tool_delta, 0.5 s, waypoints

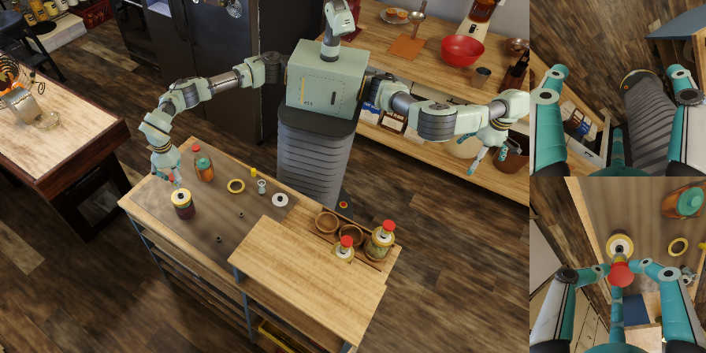R -334 965 759, 0 100 0, 98 0 20, 30, tips 0 -20 144, 23 13 146, -21 11 145. L 731 940 818, 0 100 0, -58 0 -82, 142, tips 0 82 147, 71 -41 147, -71 -41 147. Base. Camera 1221, -1 79 62, 100 1 0

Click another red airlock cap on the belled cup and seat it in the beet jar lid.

R501500510500500500485t500523487i466480477m533484478 L500500500 B500500500
